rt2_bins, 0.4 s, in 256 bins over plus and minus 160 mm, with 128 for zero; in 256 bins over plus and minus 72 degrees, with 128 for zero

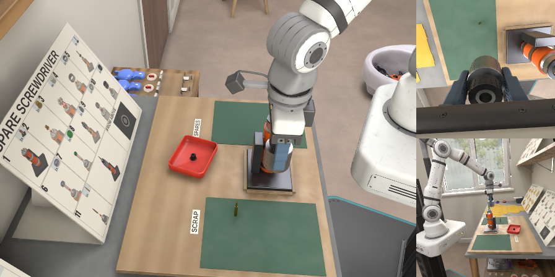R 305 393 205, 0 0 -100, 37 -93 0, 48. Camera 201 911 734, 31 -65 -70, -90 -43 1

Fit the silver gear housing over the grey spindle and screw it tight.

0 140 91 182 128 128 128 168
